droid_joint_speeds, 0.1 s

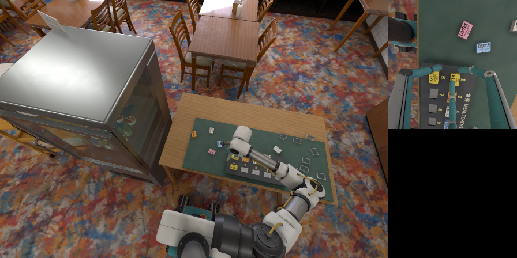R joints 56 44 -72 123 66 -97 96, 468 -139 85, -1 1 -100, 92 -39 -1, 45, tips 0 -38 199, 21 12 200, -21 12 199. Torso joints 420. Base. Camera 48 6 1127, 47 11 -88, 23 -97 0

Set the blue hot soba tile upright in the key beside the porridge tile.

[0.07, -0.38, 0.05, -0.47, -0.07, -0.05, 1.09, 0.74, 0.000, 0.000, 0.000, 0.000, 0.000, 0.000, 0.000, 0.000, 0.000, 0.002, 0.000, 0.000, 0.00]
